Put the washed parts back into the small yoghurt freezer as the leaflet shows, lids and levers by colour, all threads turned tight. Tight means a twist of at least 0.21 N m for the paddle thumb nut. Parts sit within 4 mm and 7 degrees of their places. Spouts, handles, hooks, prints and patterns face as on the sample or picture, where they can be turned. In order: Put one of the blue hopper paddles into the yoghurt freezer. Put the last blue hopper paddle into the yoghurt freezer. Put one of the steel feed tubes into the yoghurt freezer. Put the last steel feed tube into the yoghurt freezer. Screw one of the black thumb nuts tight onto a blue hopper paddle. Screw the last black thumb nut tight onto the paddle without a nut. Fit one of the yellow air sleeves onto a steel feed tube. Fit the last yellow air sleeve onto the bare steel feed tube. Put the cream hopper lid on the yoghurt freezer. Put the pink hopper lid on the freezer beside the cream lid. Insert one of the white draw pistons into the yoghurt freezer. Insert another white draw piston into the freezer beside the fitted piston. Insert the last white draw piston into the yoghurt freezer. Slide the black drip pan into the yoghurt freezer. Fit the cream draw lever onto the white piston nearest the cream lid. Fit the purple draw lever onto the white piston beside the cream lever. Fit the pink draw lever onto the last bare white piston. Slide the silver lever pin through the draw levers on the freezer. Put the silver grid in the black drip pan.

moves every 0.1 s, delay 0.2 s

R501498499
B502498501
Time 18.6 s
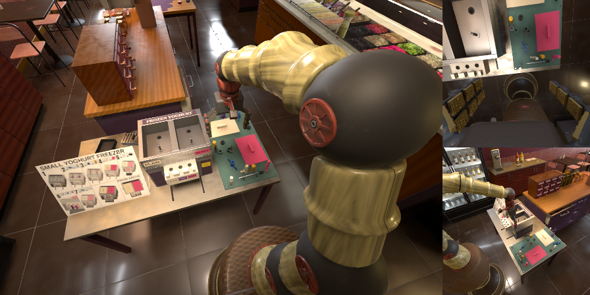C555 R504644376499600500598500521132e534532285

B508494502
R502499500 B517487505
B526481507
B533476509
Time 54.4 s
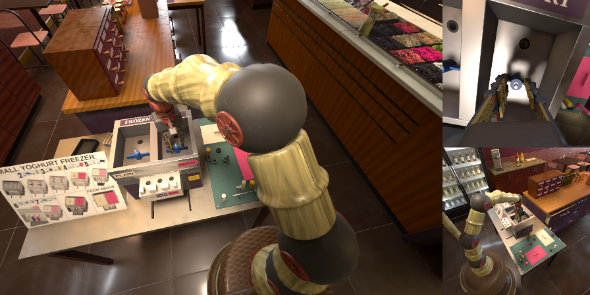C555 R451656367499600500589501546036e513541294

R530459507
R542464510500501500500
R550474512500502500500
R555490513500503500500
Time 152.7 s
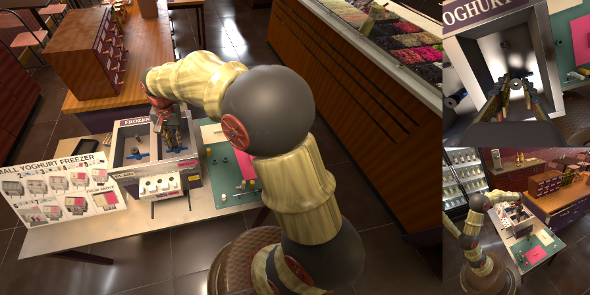C555 R452651367499600499597501475026e514540292

R500497498499560500500
R500497498499560500500
R500497498499560500500
R500497498499560500500
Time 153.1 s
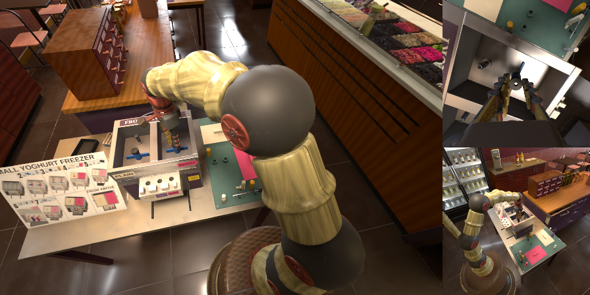C555 R451652367499600499546500411026e514540293

R500497498499560499500
R500497499499560499500
R500497499499555500500
R501497499499535501500
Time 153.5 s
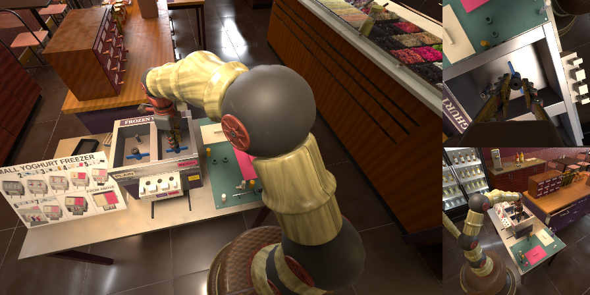C555 R451652367499600500466499406026e514540293

R501497499499514501500
hold
hold
R501497499500500500510
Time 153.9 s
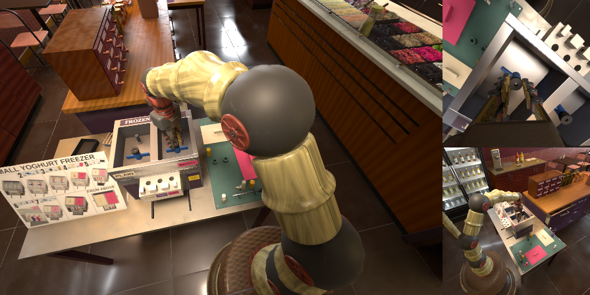C555 R451652367499600499439499421026e514540293

hold
hold
hold
hold
hold
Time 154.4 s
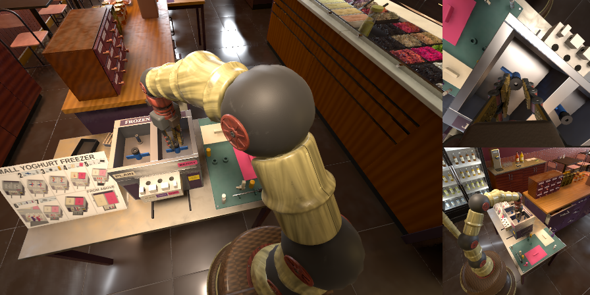C555 R451651367499600500439499421029e514540293

hold
hold
R501498499500495500500
R501498499500475501500
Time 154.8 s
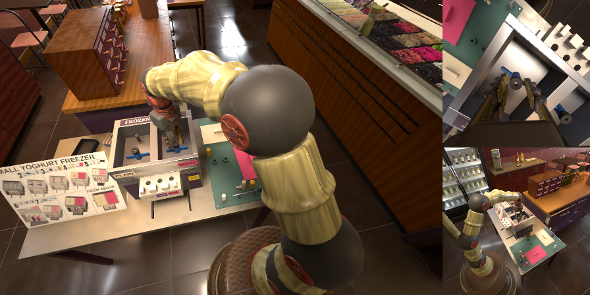C555 R451651367499600499439499421036e514540293

R501498499500454501500
R502499499500442501500
R501499499500440500500
R501499499500440500500
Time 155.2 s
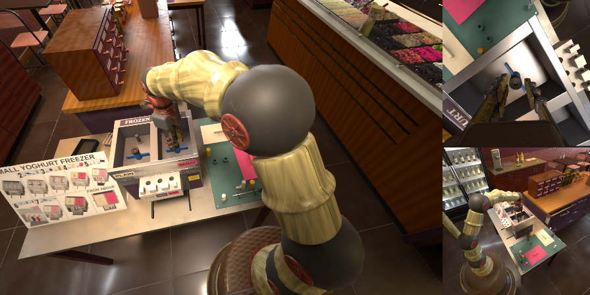C555 R451651367498600499486499401036e514540293

R501498499500440501500
R502498500500440501500
R502498500500440501500
R501498499501440501500
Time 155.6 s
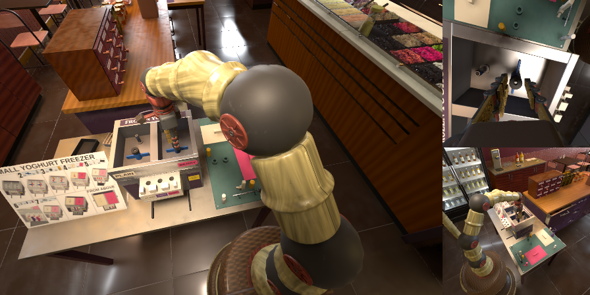C555 R451651367499600499564500423036e514540293

R501498499501440501500
R501498499500440501500
R501499499500440500500
R501499500500440501500
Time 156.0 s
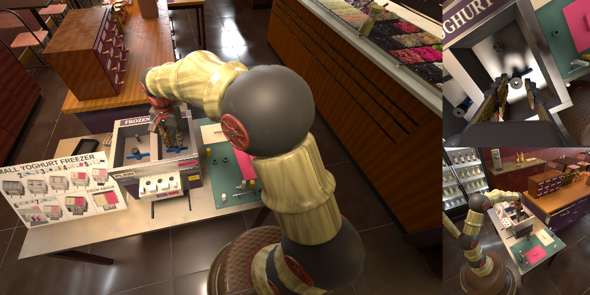C555 R451651367499600499600501496036e514540293

R501498500501440501500
R502498499500440501500
R502498499501440500500
R501498499500440500500
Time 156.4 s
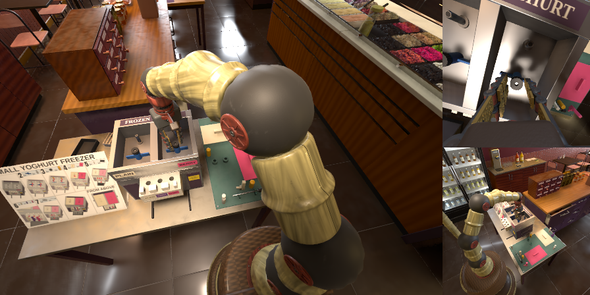C555 R451651367499600499570501571036e514540293

R501498499500440501500
R501499499500441501500
R502499500501441501500
R501498500501440501500
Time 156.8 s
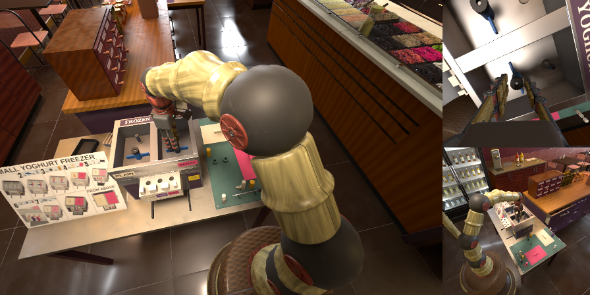C555 R451652367499600499495501600036e514540293

R501498499500440501500
R501498499500440501500
R501498499501440501500
R501498499501440501500
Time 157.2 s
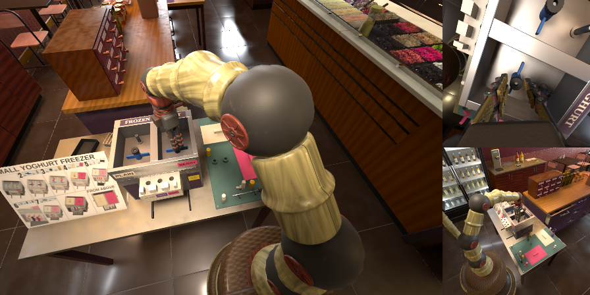C555 R451652367499600499423499564036e514541293

R501498499501440501500
R501499500500440500500
R501499500500445500500
R501499499500465500500
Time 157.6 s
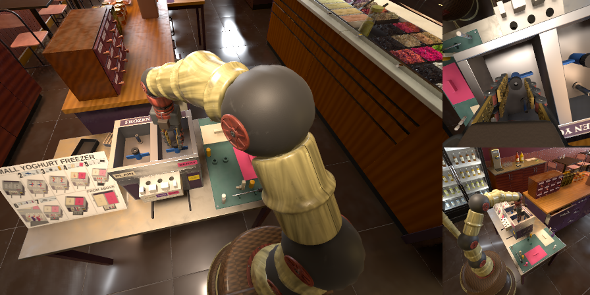C555 R451651368498600499401498485036e514541293

hold
hold
hold
hold
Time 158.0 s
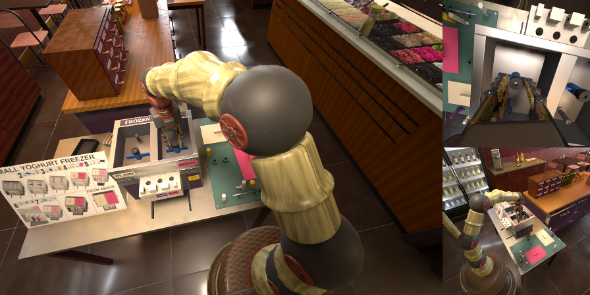C555 R451652367499600499410499456036e514541293

hold
hold
R501498500
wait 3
R501498499500500501464
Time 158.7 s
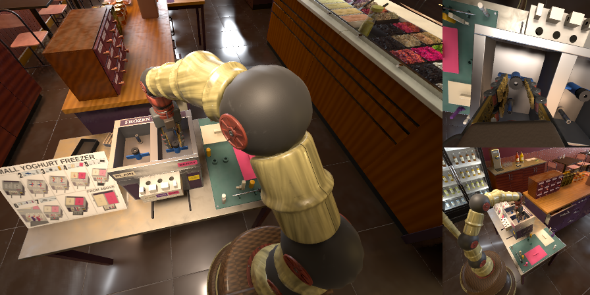C555 R451652368499600499410499456036e513541294

hold
hold
hold
hold
hold
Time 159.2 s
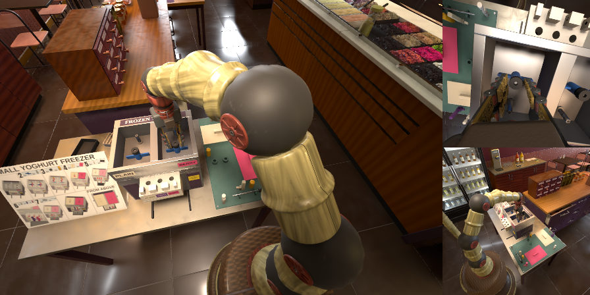C555 R451652368498600499410498456036e514541294

hold
hold
hold
hold
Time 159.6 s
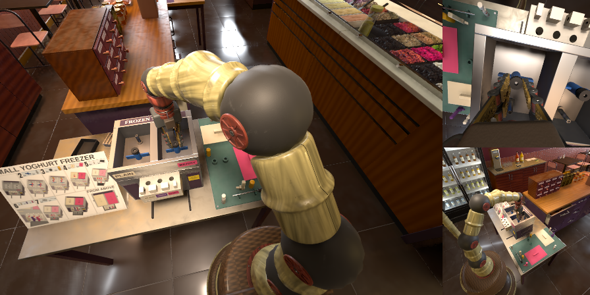C555 R451652368498600499410498456027e514541294

R501498499500505500500
R501498499500523500500
R501498499500542499500
R501498499500553499500
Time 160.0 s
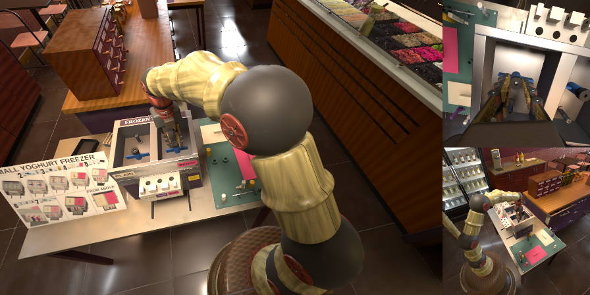C555 R451652368498600499408498461026e514541293

R500498499500555499500
R500498499500555499500
R500498499499555499500
R500498499499555500500
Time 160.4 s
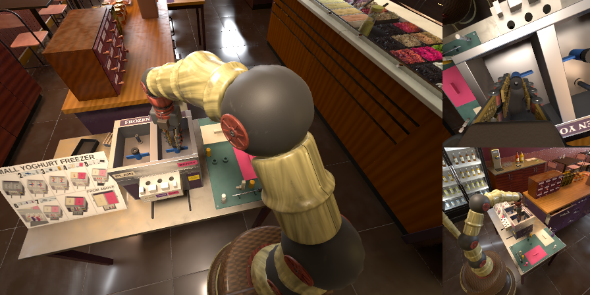C555 R451652368499600500405499530026e513541293

R500498499499556500500
R500498499500556500500
R500498499500556500500
R499498500499555500500
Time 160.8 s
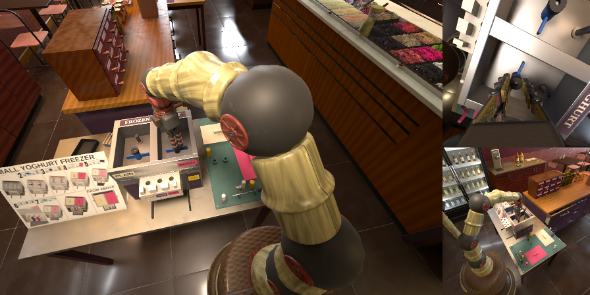C555 R451652368499600500452500588026e513541293

R499498500499555500500
R499498500500555500500
R499498500500554500500
R500498500500546500500
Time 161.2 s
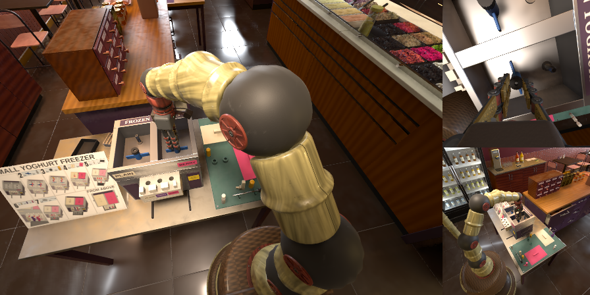C554 R451652368500600499525501597026e513541294

R500498500500537500500
R500498500500528500500
R500498500500521500500
R500498501500512500500
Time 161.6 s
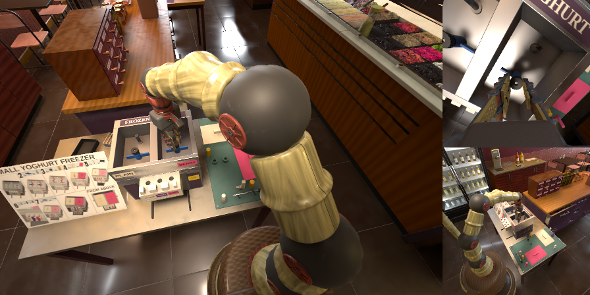C554 R451652367499600499575501567026e513541294

hold
hold
R501498499500500500500
hold
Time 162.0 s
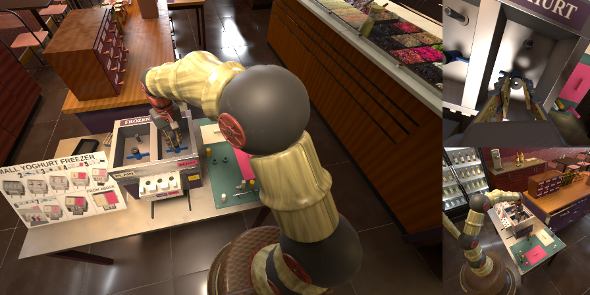C554 R451652368500600498582501557026e513541295

hold
hold
R501498499500500500513
hold
hold
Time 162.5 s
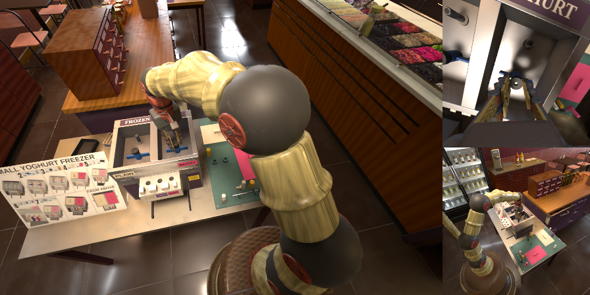C555 R451652367500600498582501557026e513541294

hold
hold
hold
hold
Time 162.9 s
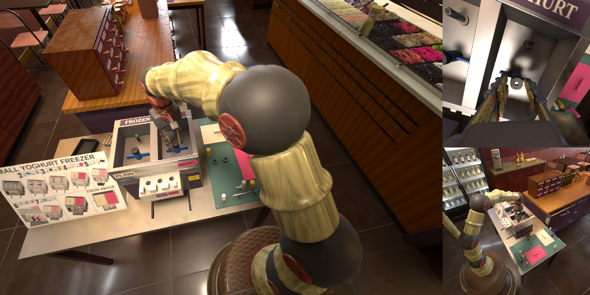C555 R451652367500600498582501557039e513541294

hold
R501486501501503501500
R503473503501505501500
R514464512501509500500
R528467520500513500500
R539476529500515500500
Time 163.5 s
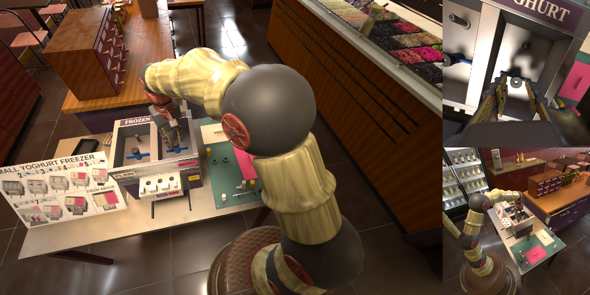C555 R452645368499600499585501553039e516539292

R544487532501514500500
R546500533501512499500
R544508532501511499500
R538523529500510499500
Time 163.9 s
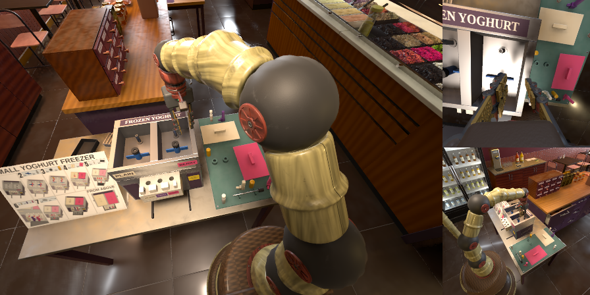C555 R467638380499600500593501536039e521538295

R529536525500508499500
R518547518500505499500
R509552513501503500500
R503555508
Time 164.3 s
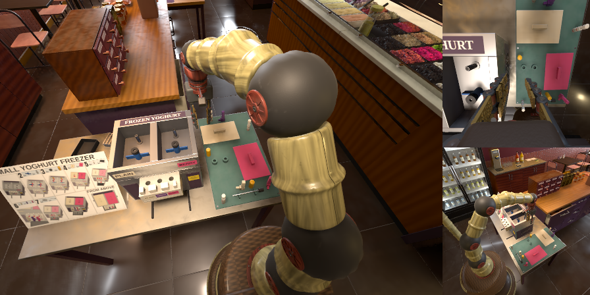C555 R480648392499600499597501523039e522543304

R501556506
R500556505501500500500
R499556504
R499555503
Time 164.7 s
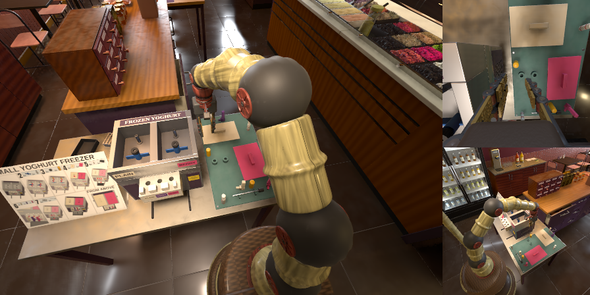C555 R482671396499600499598501521039e519551314

R499552501
R499542500
R499530499
R500514498
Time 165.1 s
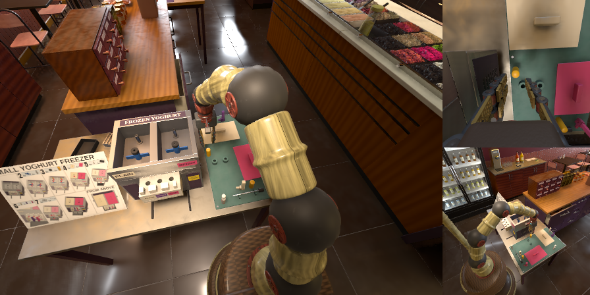C555 R481693397500600500598500521039e515560322

hold
R501498499
hold
hold
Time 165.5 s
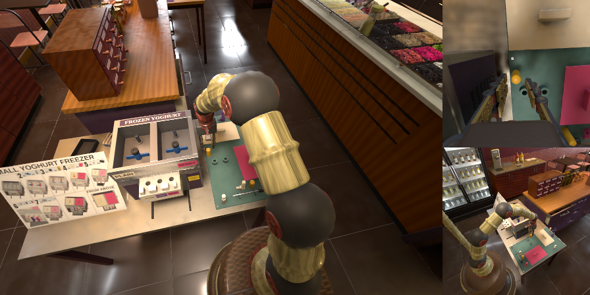C555 R481699397499600500598501521039e514561323

hold
R501508499
R501517499
R501523499
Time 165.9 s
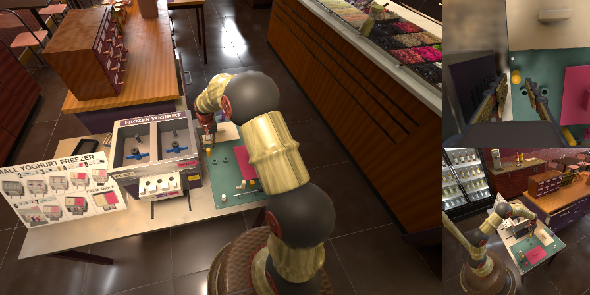C555 R481699397499600500598501521039e514562324

R500519500
R501512499
hold
R501498499
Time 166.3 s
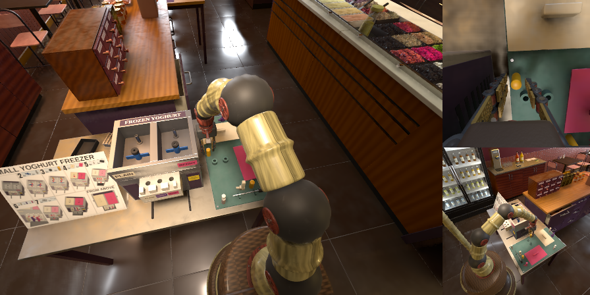C555 R481708397500600500598500521039e512567327

hold
hold
R501498500500500500461
hold
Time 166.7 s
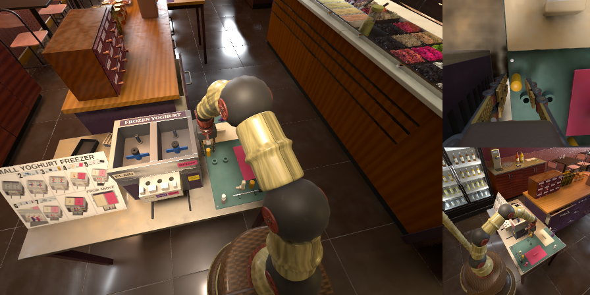C555 R481708397499600500598501521039e512567327

hold
hold
hold
hold
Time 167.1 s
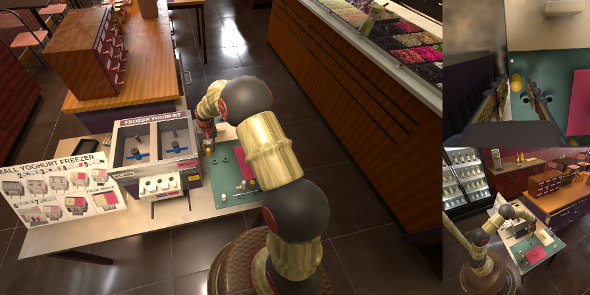C555 R481708397500600500598500521031e512567327

hold
hold
hold
hold
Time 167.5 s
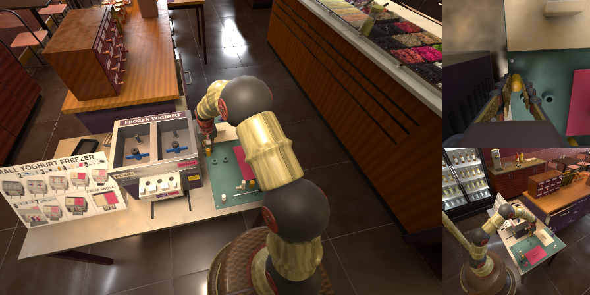C555 R481708397500600500598500521022e512567327

hold
hold
R501486499
R501472499
R500455500
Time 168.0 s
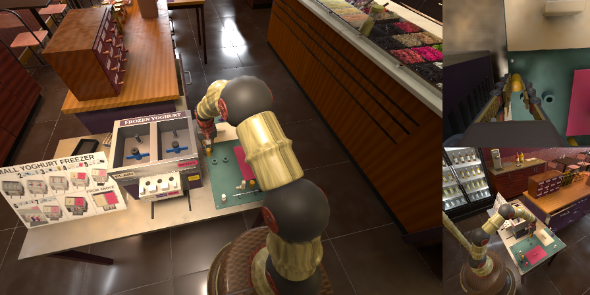C555 R481708397500600500598500521022e513566327

R501448499500499500500
R500442500500498500500
R500441499
R498441500499497500500
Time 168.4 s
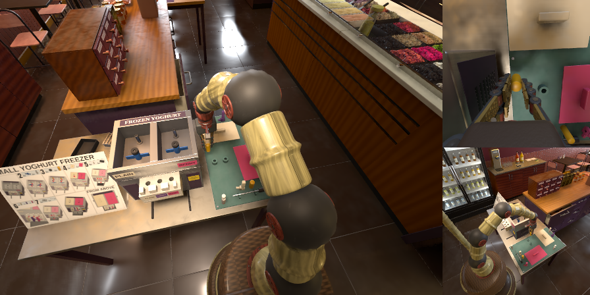C555 R481691397499600501598501522022e516556319

R497441500499496500500
R497440501500495500500
R496441499500495499500
R494441499500494500500
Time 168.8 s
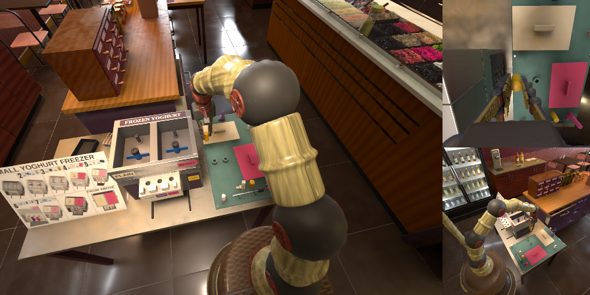C555 R479665397499600501596501527022e519548311

R490442498499492500500
R485444497499490500500
R477448494500488500500
R466459491500485500500
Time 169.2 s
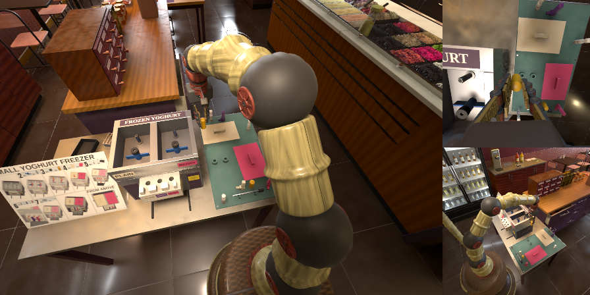C555 R476644397499600500593501536022e520543306

R456469488500483500500
R450480486499482500500
R447486486500482500500
R446491486500484501500
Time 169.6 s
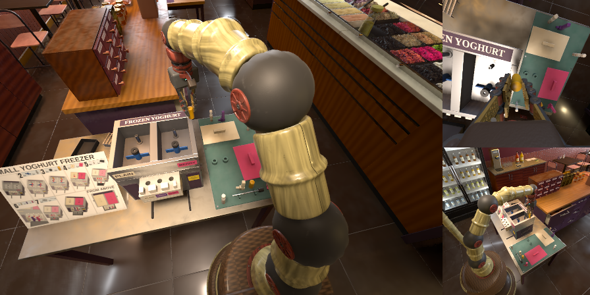C555 R461629393500600501584500554022e514543304

R446495486500486501500
R447500485500488501500
R447506485500490501500
R447511485500493501500
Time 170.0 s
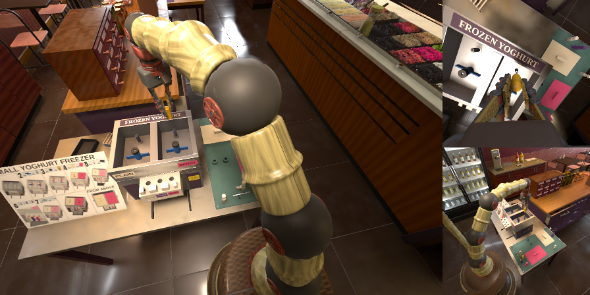C555 R440627388500600500570500571022e504547306

R449516486500495501500
R452521487500496501500
R458524488
R473524492
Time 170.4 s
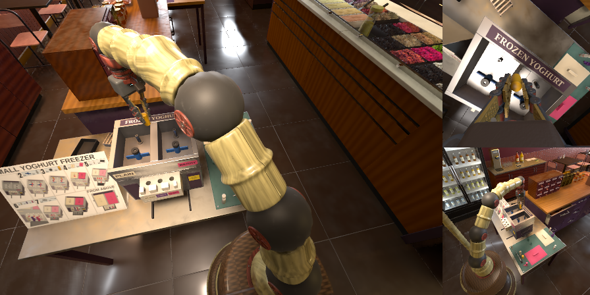C555 R418632382500600500563500578022e491555308

R488522495
R499512498
hold
hold
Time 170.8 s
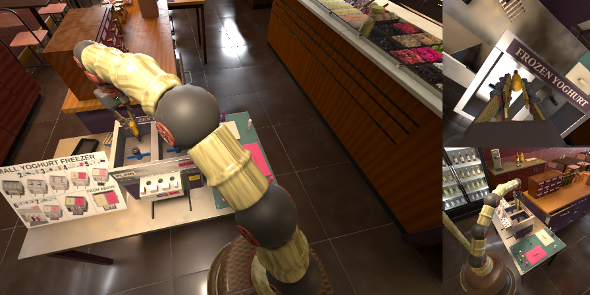C555 R408642379500600500562500579022e487559309

R501499499
hold
hold
R502501499
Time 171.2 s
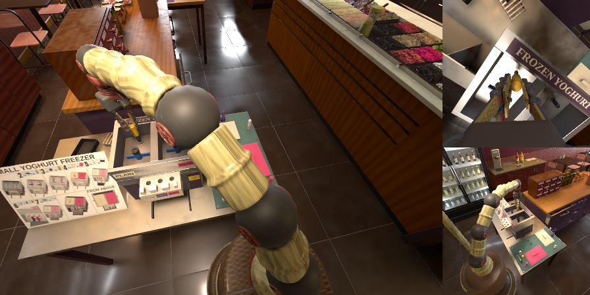C555 R408642379499600500562500579022e487559309

R502504499
R502508499
R501509500
R501512499
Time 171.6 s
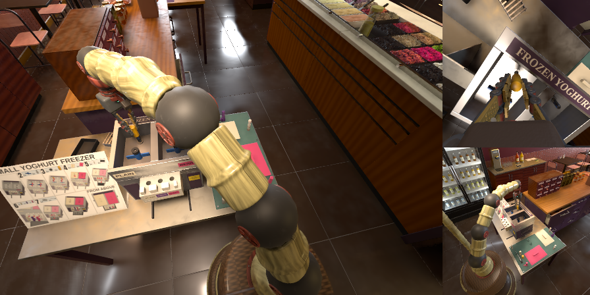C555 R408644379499600500562500579022e486559309

R501515499
R502516498
R502515499
R502510499
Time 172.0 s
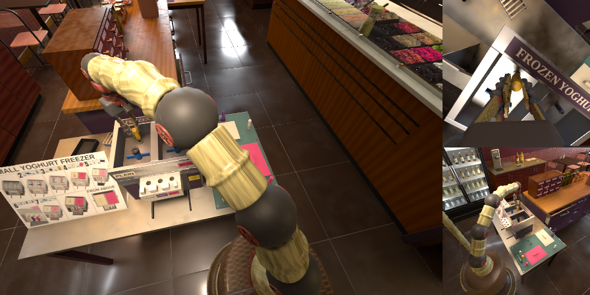C555 R408650379499600500562500579022e486561310

R501506499
hold
hold
R501499499500500500513
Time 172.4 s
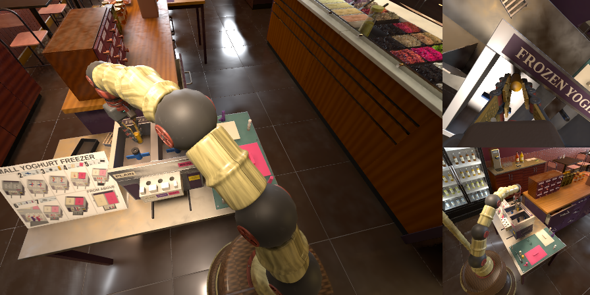C555 R408655379499600500562500579022e485562310

hold
hold
hold
hold
hold
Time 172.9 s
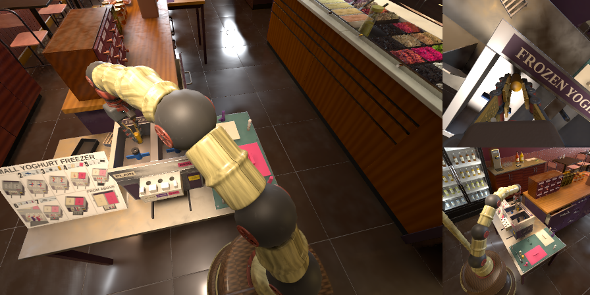C555 R408655379500600500562500579025e485562310

hold
hold
R502498499
hold
